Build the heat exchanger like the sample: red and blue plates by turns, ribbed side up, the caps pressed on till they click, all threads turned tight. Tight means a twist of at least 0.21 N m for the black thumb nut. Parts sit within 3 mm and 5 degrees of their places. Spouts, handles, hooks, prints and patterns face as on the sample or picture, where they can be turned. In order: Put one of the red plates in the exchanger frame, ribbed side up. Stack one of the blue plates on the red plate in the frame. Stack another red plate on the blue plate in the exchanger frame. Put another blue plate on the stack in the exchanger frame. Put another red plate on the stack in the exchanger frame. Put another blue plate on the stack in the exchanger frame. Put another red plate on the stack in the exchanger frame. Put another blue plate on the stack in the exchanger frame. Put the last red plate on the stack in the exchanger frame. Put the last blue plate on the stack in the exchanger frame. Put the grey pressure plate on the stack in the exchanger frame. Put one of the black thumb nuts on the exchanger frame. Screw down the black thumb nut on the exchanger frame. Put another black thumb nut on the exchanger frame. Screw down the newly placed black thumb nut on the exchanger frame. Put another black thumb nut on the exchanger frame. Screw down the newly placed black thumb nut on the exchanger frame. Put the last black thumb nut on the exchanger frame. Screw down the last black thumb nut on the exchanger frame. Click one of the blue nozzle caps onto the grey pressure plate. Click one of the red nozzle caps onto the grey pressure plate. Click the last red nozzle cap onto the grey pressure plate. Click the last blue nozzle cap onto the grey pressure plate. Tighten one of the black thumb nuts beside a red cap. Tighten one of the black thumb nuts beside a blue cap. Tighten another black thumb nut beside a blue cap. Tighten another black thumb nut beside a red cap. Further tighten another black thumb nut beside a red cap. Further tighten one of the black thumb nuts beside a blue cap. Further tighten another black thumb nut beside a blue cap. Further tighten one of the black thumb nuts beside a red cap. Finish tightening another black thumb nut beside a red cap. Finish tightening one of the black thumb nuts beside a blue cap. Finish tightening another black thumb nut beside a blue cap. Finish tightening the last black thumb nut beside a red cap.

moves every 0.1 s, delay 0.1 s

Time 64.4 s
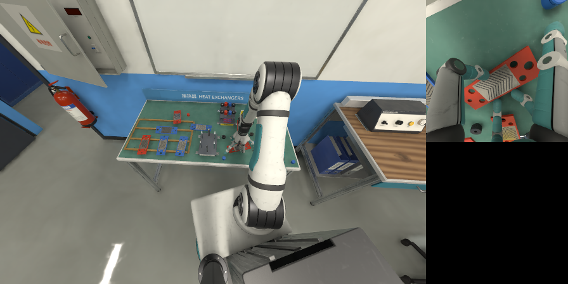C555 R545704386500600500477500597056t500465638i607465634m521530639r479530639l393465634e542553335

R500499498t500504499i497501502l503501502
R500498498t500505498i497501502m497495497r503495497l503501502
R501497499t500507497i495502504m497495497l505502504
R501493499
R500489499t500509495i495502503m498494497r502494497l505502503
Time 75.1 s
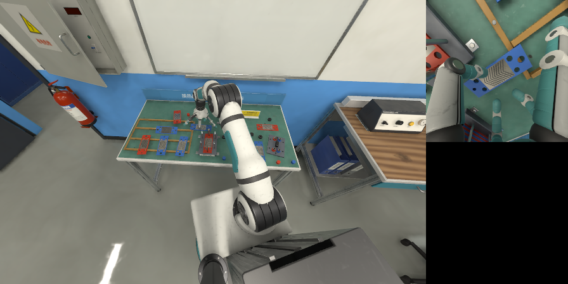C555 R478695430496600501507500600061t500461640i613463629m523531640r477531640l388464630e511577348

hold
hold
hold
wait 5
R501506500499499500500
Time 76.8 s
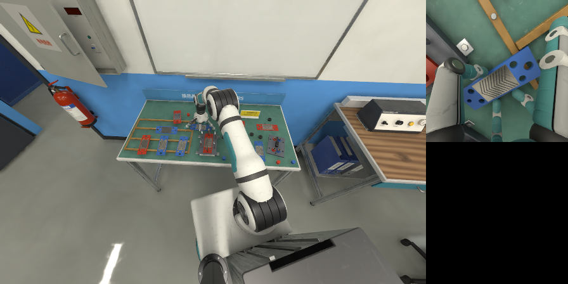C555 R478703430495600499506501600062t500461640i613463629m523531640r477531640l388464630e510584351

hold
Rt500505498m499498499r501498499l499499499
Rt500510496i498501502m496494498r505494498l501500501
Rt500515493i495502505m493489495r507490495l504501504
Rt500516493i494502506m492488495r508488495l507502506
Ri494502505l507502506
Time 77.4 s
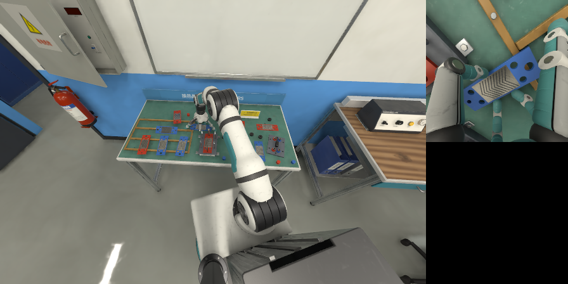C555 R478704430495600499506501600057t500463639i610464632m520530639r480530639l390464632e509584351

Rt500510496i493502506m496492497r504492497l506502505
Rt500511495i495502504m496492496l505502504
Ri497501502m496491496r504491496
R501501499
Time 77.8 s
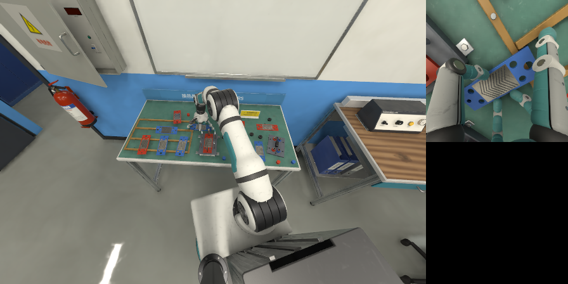C555 R478703430495600499506501600053t500465638i602467638m519529639r481529639l397467638e509584351

R501500499t500513494i498500501l502501501
R502499499i496501503
R502498499
R501497499i496501503l504501502
R501493499t500514492i499500500m496490495r504490495l506502503
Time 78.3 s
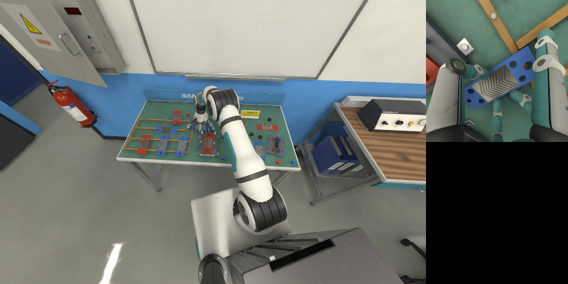C555 R478703430495600499506501600053t500465638i600468640m519529639r481529638l400468640e510584351

R501489499
R501486499l506502503
R501485500r503491496l506502503
R501489500
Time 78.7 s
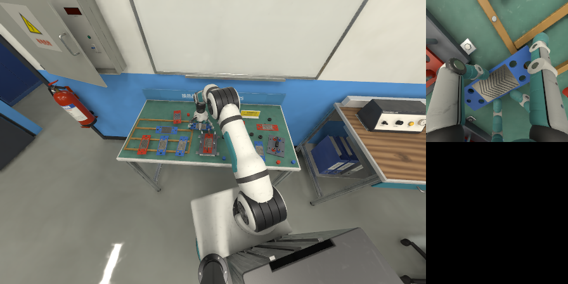C555 R478699430495600499506501600053t500464638i595469643m519528638r481528638l406470643e510581350

hold
hold
hold
R501493499
R501485499
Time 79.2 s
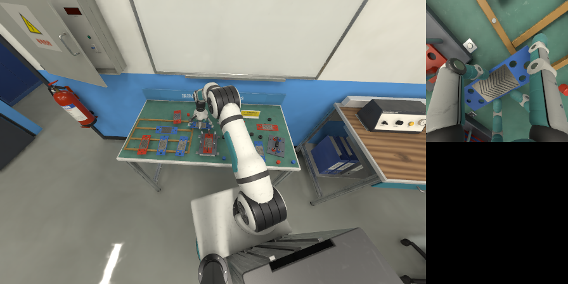C555 R478697430495600499506501600053t500465638i595469643m519528638r481528638l411471645e510580349

R502470497500502500500
R503459494500506500500
R506458486500515500500
R510466477499524500500m497490496r502490496
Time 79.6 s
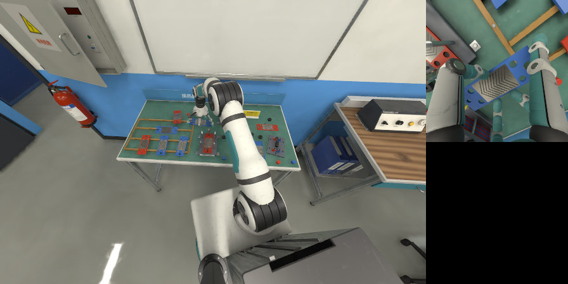C555 R478686429495600500510500600053t500465638i595469643m519528638r481528638l411471645e511572345

R512480471499531499500
R514492468498536499500
R514498466498537499500
R515499466499537500500
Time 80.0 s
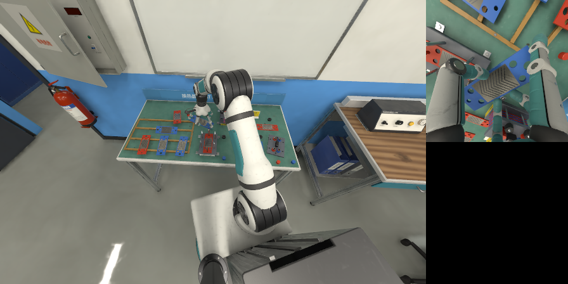C555 R483677418496600501552501586053t500464638i595469643m519528638r481528638l411471645e514559337

R514499466499537500500
R514499466498537500500
R514499467498537500500
R514499468498535500500t500515491m498490496r501490496
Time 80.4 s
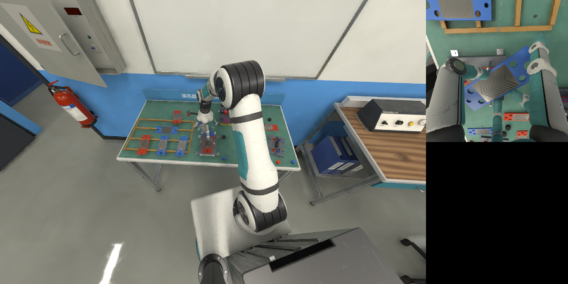C555 R488677403497600501589502545053t500464638i595469643m519528638r481528638l411471645e517550328

R512499473499530500500
R509499479499524500500
R506500486499515500500
R503501493499507500500
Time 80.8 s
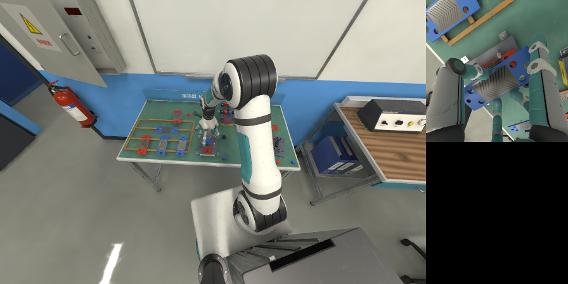C555 R493677392497600501600503501053t500464638i595469643m519528638r481528638l411471645e520544322

R502501497
hold
hold
hold
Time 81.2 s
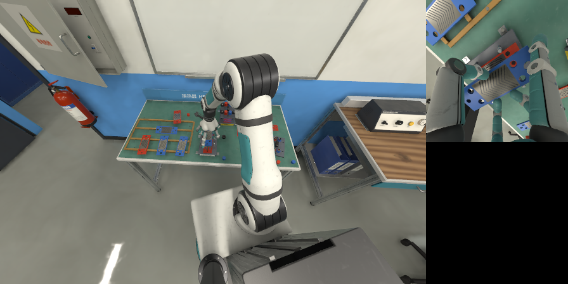C555 R494677390497600500600503495053t500464638i595469643m519528638r481528638l411471645e520543321

R501502500501500501500m499490497r501490497
R501505501
R501507500501500501500
R501506500
R501506499
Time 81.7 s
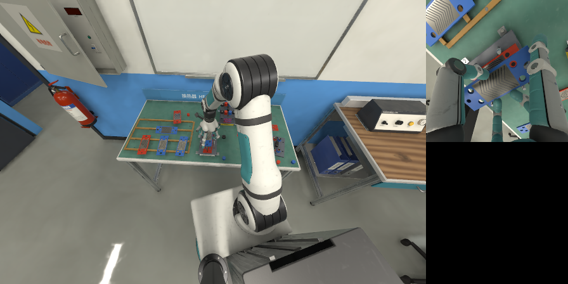C555 R494680390496600501600504495053t500464638i595469643m519528638r481528638l411471645e520544322

R501506499
R501506499
R501507499
R501512499
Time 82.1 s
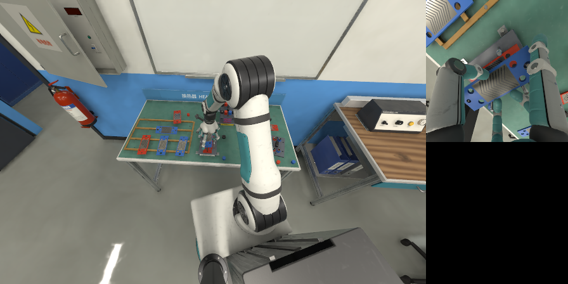C555 R494683390496600501600504495053t500464638i595469643m519528638r481528638l411471645e520545324

R501517499
R501519500
R501519499t500516490m500490496r500490497
R501519499
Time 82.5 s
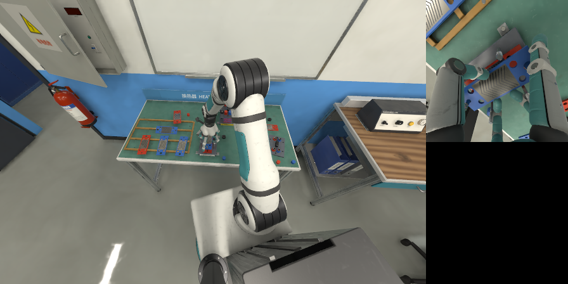C555 R494690390496600501600504495053t500464638i595469643m519528638r481528638l411471645e518549328

R501518499
R501512500
R501506499
R501502499
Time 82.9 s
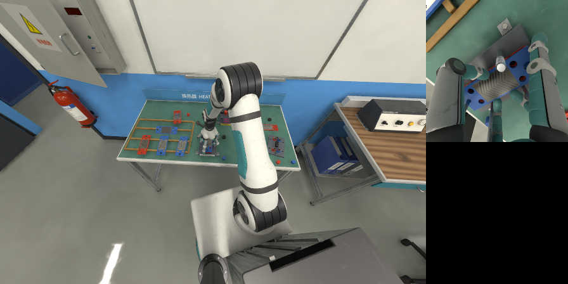C555 R494697390496600501600504495053t500465638i595468643m519529638r481528638l411471645e517553332

Rt500512493m499493498r501493498
Rt500504498i501500499m500497499r500497499
Rt500500501i501500500m500500501r500500501
Rt500499501i501500500m501500501r499500501
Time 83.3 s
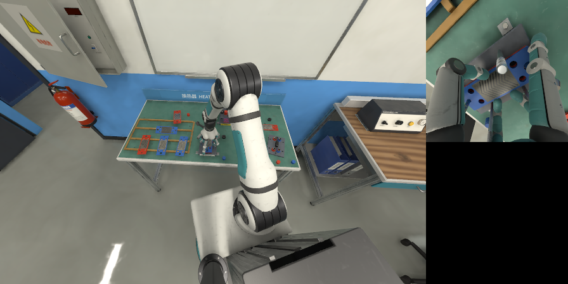C555 R494697390496600502600504495054t500464638i593468644m519529638r481529638l411471645e517553332

Rm501501502r499501502
R501500500t500498502i501501500m501501502r498501502
Rt500496505i504500498m503503505r497503505l495499498
Rt500494507i505500497m504504506r496503506l495498497
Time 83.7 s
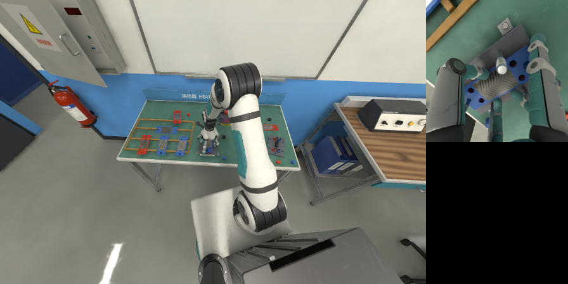C555 R494697390496600501600504495056t500464639i593467644m520531640r480530640l411471645e517553332

Rt500493506i507499496m504503505r496503505
Rt500491505m503502503r497501503l498499499
Ri506500497
Rt500490504i503501498m502499501
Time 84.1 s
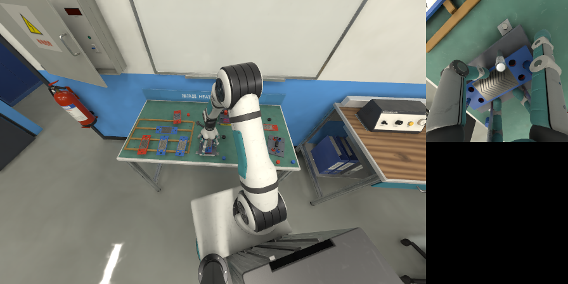C555 R493697391495600501600505495066t500461644i599466640m523535646r476534646l406469642e517553332

Rt500497501i502501499m501498500l501501501
Rt500502499r500499500
Ri501501500m501497499
Rt500503499i500502500r501498500
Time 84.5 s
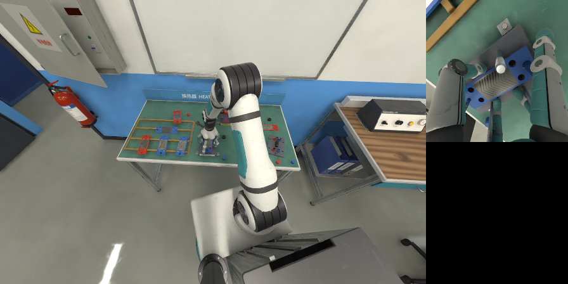C555 R494697391496600501600504495069t500457646i600466639m523535646r476534646l406470643e517553332

Ri500502500m501497499
R501500499i502501499m501498499r501498500l500500499
R501494499i500501500m501498499
R501485499i499501501r501498499
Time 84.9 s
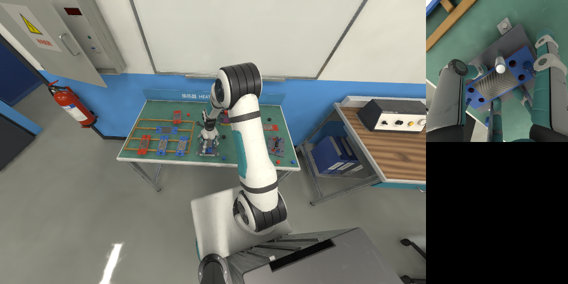C555 R494697390496600501600504495066t500458645i601467639m523533645r477533646l407470643e517553332

R501468499i497501502m500498499
R500455500i497500502
R500456500
R500465500l500500501
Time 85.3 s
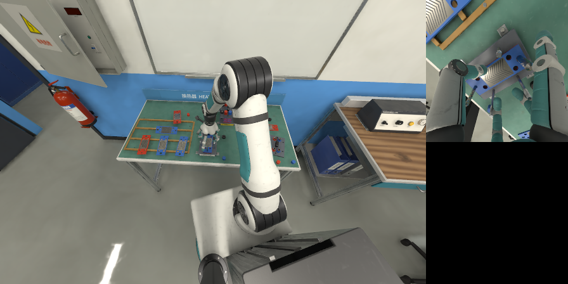C555 R494683390496600502600504495064t500458645i598468641m522532644r478532645l406470642e519547325

R498480503i503499498r499500499l497499499
R493492508499499500500t500500499i509497493m501501500r499502499l489496494
R480499520498496499500i508498494m501502500r498502499l487496491
R467500533497494499500i507498495r498502500l488496491
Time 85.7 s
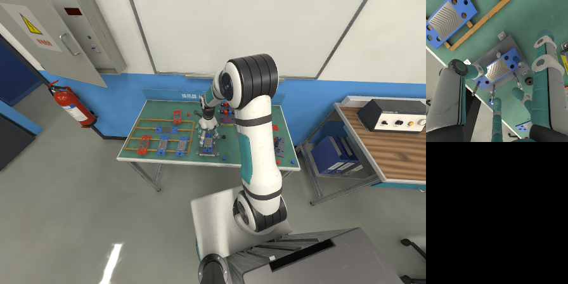C555 R491676393496600500600504496064t500459645i602466638m523532644r477532644l399467639e520544322

R459500542497494500500i508498493l492497493
R456501545497493500500i507498494m501501500l492497493
R458508542497493500500i504499497l494498494
R462516538498494500500i504499496
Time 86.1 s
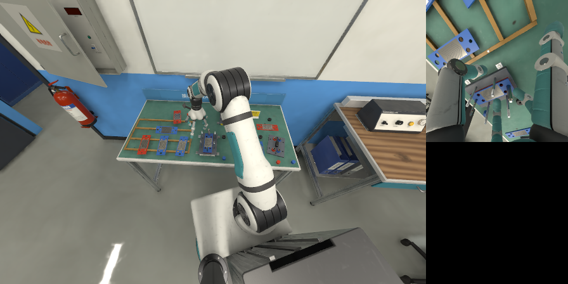C555 R473677411498600495600503506067t500459644i609464633m524534644r476533644l390464632e511557334

R467522534498495500500l498499498
R472528529499495500500
R476531525499496500500
R483526518i501500499
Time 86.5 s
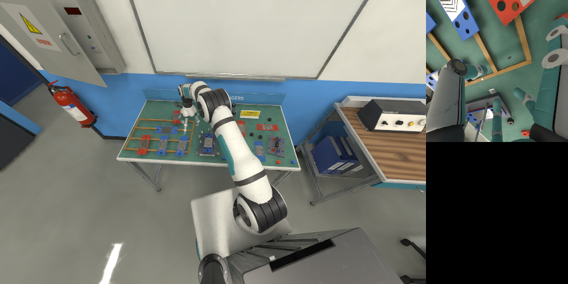C555 R459688425499600491599502514067t500459644i612463630m525534644r476533644l387463629e502580346

R491517510500498501500
R497507504501499501500
hold
hold
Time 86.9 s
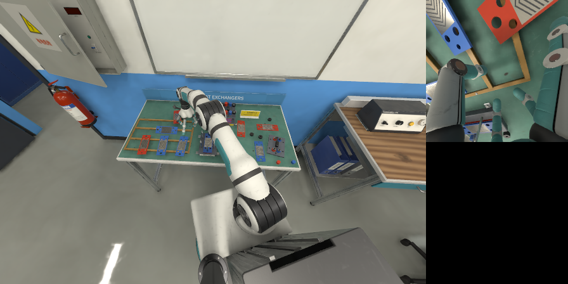C555 R455695429499600490599502516067t500459644i613463629m525534644r476533644l387463629e499596350

hold
hold
B502501500
B508504500
B518509500
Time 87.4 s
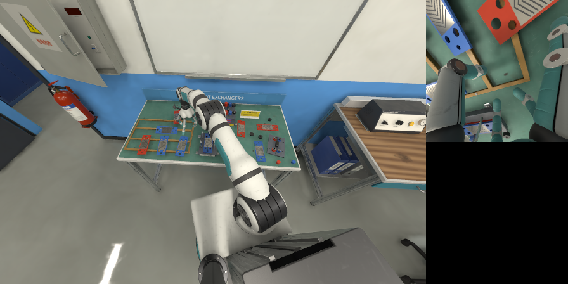C555 R454694429499600491599502515067t500459644i613463629m525534644r476533644l387463629e499595350

B528513500
B536517500
B541519500
B542520500
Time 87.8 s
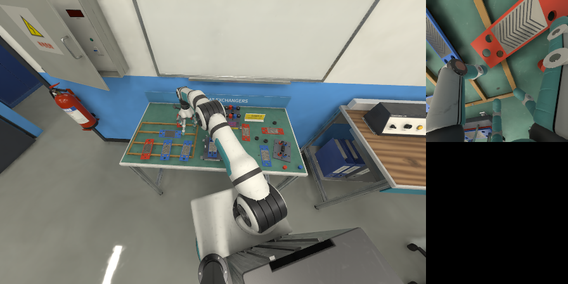C555 R454695429499600491599502515067t500459644i613463629m525534644r476534644l387463629e500596348

B540519500
B535517500
B527513500
B518508500
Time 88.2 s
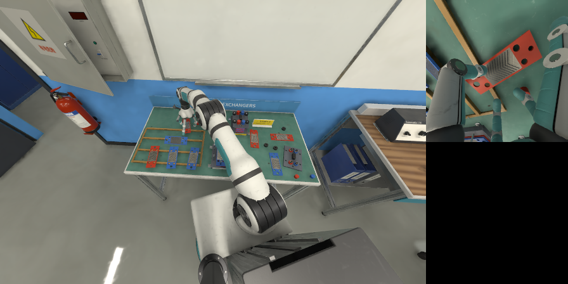C555 R455695428499600490599502515067t500459644i613463629m525534644r476533644l387463629e500595348

hold
hold
hold
hold
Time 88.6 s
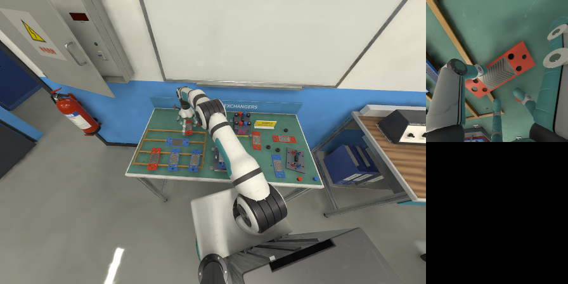C555 R455694429499600491599502515067t500459644i613463629m525534644r476534644l387463629e499594350

hold
hold
hold
hold
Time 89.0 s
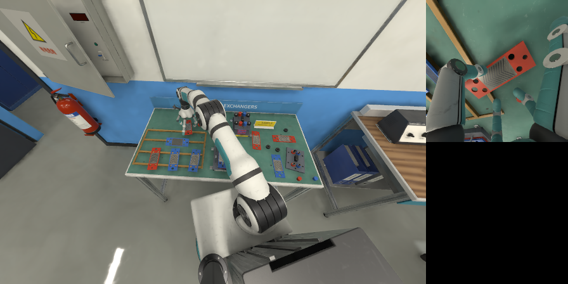C555 R455695429499600490599502515067t500459644i613463629m525534644r476533644l387463629e499595350

R500498499
R499499500
hold
R501499499
hold
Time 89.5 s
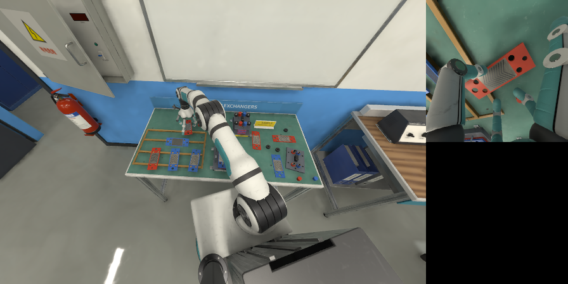C555 R454695429499600490599502516067t500459644i613463629m525534644r476534644l387463629e498596350

hold
hold
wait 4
R501505500
R500511500
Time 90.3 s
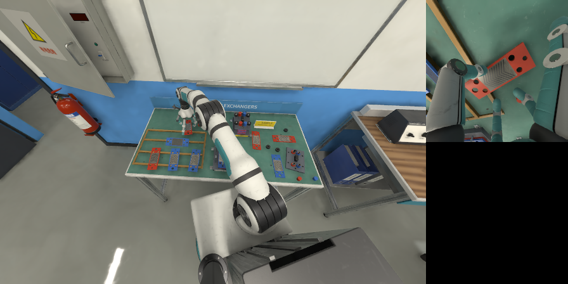C555 R454695429499600491599502515067t500459644i613463629m525534644r476534644l387463629e498596350

R500513500
R500510500
R501508499
R501506498
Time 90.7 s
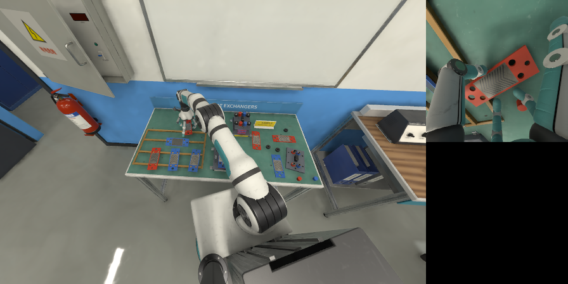C555 R454700429499600490599502515067t500459644i613463629m525534644r476534644l387463629e498600350

R501503499
R501502499
hold
hold
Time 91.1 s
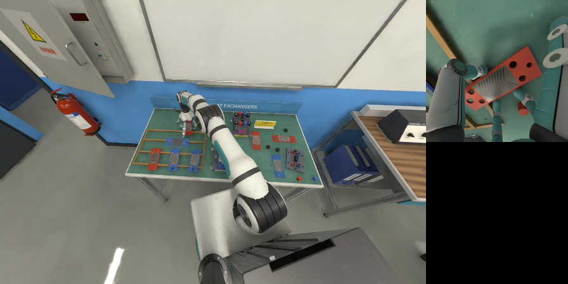C555 R454702429499600491599502515067t500458644i613463629m525534644r476534644l387463629e498602351

Rt500501498m499499498r501499498
Rt500505494m497496494r503496494
Rm497496494
Rt500503498m497496494r499500500
Rt500505499i499500501m499498501r501498501l501501501
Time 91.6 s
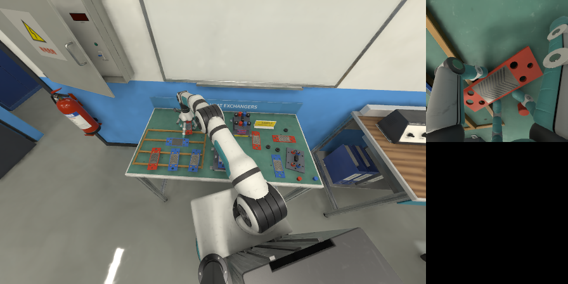C555 R454702429499600490599502515061t500461640i613463629m522531639r478532639l387463629e498602351

Rt500510498i496501503m498495502r504494500l504501504
Rt500513495i494502505m496493500r507489496l507502506
Ri494502505
Rt500512494i494502505m496492496l506502505
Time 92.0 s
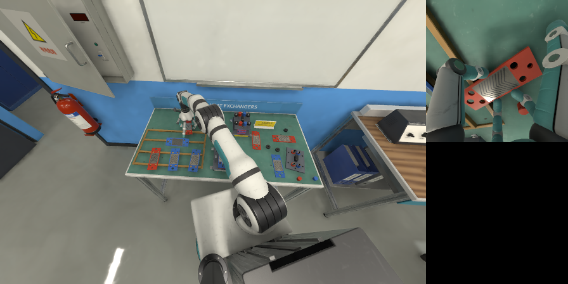C555 R454702429499600491599502516058t500462640i609465632m521530640r480530641l392464633e498601351

Ri494502505r503491496l506502505
Ri494502504m497491497l506502505
R502499499i494502504l506502504
R502497499i494502504l503501502
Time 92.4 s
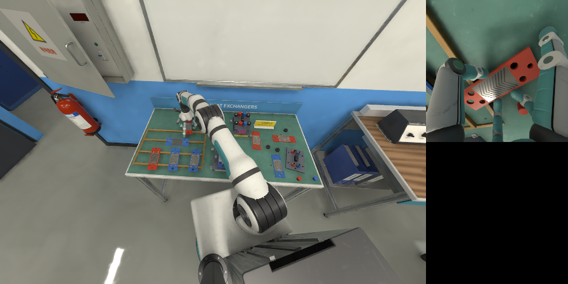C555 R454702429499600491599502516057t500463639i602467638m520530640r480530640l398467638e498602351

R502493499i494502504r502490497
R501489499t500511496i494502504l503501502
R501485499i493502504
R501484499i493502503m498490496r501489496
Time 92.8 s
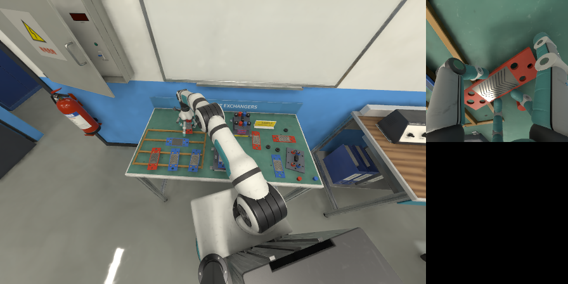C555 R454699429499600491599502515057t500463639i595469642m520530640r480530640l402468641e498600350

R501489499
R501495499
hold
hold
R504492497500496500500
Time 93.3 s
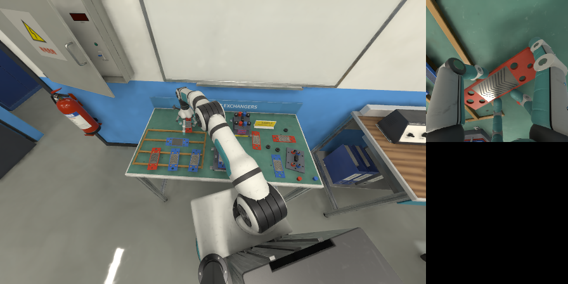C555 R454696429499600490599502515057t500463640i589471645m520530640r480530640l403468642e498597350

R507483493500492500500m500490496r501489496
R513469486501483500500
R520458478501475499500
R525459473502468499500
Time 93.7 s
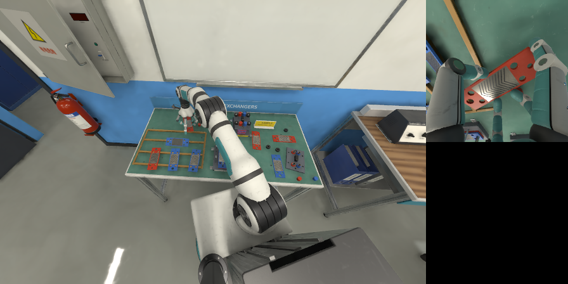C555 R457689426500600491596502529057t500463640i589471645m520530640r480530640l403468642e500587347

R528469469502463500500
R530483468501461500500m500489497r499489496
R530493468501460499500
R530498468502460499500
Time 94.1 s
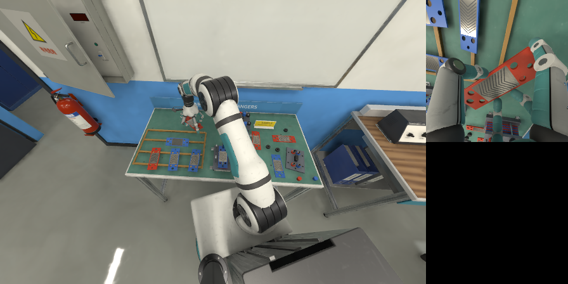C555 R468676414504600496568500573057t500462640i589471645m520530640r480530640l403468642e505564337

R530499467502460500500
R530499467501460501500m501490496
R530499468501461501500
R531499468501461501500
